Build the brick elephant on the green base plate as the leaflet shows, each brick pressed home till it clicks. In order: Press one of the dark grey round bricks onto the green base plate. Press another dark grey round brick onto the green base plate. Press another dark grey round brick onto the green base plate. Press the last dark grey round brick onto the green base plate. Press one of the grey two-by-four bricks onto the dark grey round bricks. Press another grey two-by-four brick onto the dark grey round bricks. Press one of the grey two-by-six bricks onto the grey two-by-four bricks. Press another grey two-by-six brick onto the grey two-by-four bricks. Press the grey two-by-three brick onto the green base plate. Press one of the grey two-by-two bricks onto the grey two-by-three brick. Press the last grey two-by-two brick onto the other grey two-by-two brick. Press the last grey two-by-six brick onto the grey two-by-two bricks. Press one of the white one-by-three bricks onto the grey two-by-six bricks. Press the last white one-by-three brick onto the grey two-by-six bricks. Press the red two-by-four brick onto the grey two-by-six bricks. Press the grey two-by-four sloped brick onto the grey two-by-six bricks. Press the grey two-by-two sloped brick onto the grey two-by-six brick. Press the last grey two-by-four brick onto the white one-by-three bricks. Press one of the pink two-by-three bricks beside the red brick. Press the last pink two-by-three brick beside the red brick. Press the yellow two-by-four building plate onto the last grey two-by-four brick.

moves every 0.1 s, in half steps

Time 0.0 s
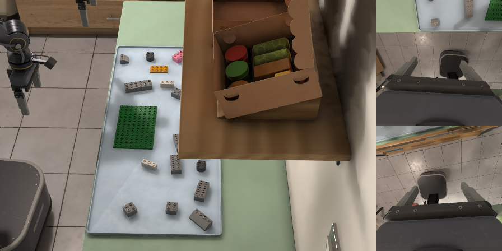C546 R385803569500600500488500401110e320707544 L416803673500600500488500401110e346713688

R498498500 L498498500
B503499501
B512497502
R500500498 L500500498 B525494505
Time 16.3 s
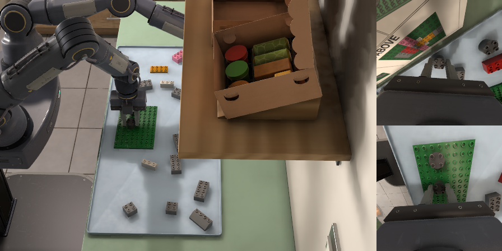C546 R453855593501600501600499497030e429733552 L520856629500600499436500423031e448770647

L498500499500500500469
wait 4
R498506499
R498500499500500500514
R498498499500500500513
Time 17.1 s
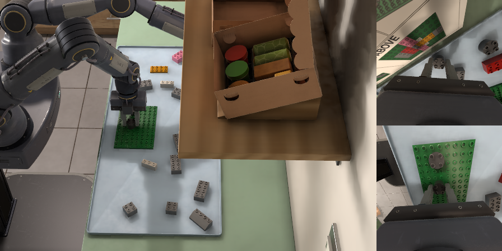C546 R453855593500600501600500497030e430733551 L520856629500600499436500423030e448770647

hold
hold
R498496500 L496498501
R498486500 L496492501
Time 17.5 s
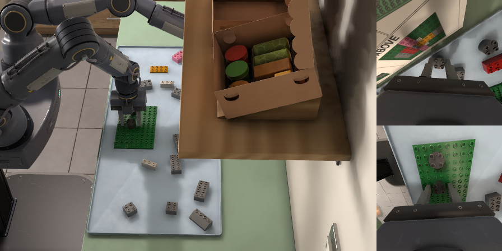C546 R453854593500600500600500497043e429733551 L520856629500600499436500423030e448770647

R501474496 L496480499
R515458480 L485460491500496500500
R533452459500498500500 L468450481500490500500
R554462437500496500500 L449456470500484500500
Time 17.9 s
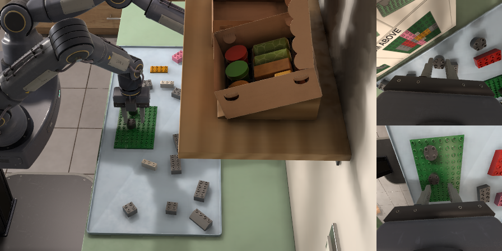C546 R457846588500600501600500498043e427730546 L516849627500600499440500420030e447763648

R569478421500494500500 L432470459500480500500
R575492413500494500500 L423482456500476500500
R577496412500494500500 L420486454500474500500
R575500413500494500500 L420488454500476500500
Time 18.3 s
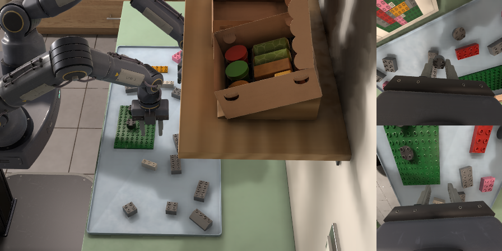C546 R473844570500600501600500503043e428733533 L501845618501600500454500411030e441747647

R573504415498494499500 L422490454499476502500
R572508418498494499500 L423494456499476502500
R567512423500494498500 L423496456500476500500
R551514440 L420498454500476500500e475464475
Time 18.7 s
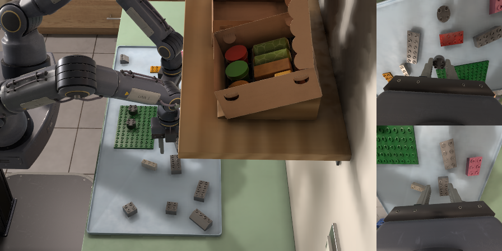C546 R488846554500600500600500507043e431740524 L486844608501600500470500405030e435736642

R528514464500498500500 L422498454500474500500
R511506487 L423500456500474500500
L423502456500476500500
L425504457498478500500
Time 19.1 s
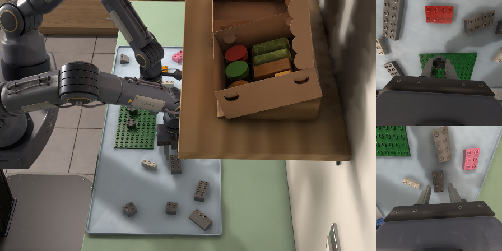C546 R490848551500600500600500507043e433744522 L470845599501600500487500401030e429730635

R499500502500500498500 L430506460498478500500
R499500502 L448508472500482500500
L467508484500490500500
L484506494
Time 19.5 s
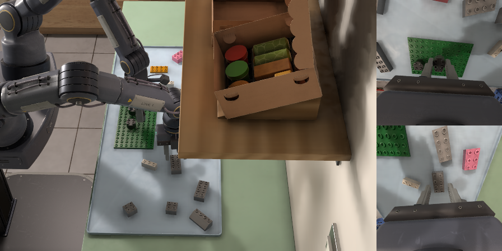C546 R490848551500600500600500507043e433743523 L461847593501600499498499400030e425727629

hold
L498500500
hold
hold
hold
hold
R499498502
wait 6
L502506500
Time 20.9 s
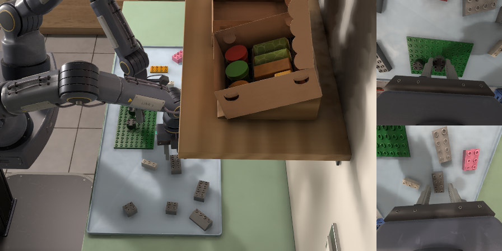C546 R490848551500600500600500507043e433743523 L461847593501600499498499400030e425727629

L504514499502498500500
L502520500
L498520500500500500500
L494520501
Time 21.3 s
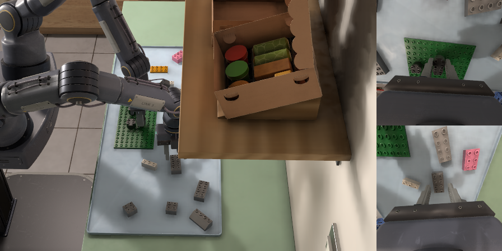C546 R490848551500600500600500507043e433743523 L461851593501600500498500400030e427729627

L494516501
L496510501
L498504500
L499502502
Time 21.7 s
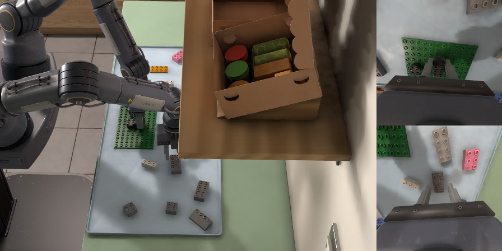C546 R490848551500600500600500507043e433743523 L461853593501600500498500400030e428731626

L499504502
L498508500
L498510500
L498514500
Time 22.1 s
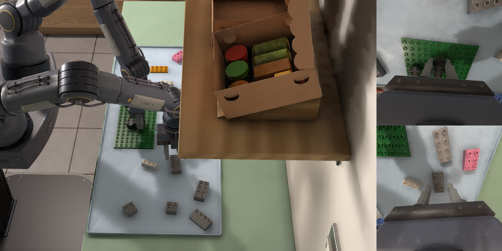C546 R490848551500600500600500507043e433743523 L461854593501600500498500400030e428731625

L498518500
hold
hold
L498506500
L499500502500500500515
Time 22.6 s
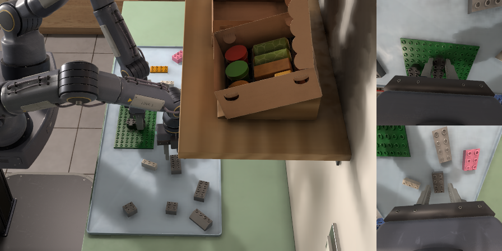C546 R490848551500600500600500507043e433744523 L461855593501600500498500400030e428732625

L499498502500500500513
hold
L498498500
L498496500
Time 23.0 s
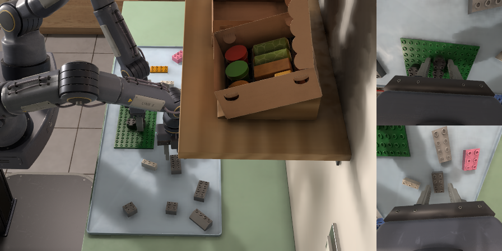C546 R490848551500600500600500507043e433743523 L461855593501600500498500400043e428732625

L498488500
L502474501
L519458503
L545450507500498500500
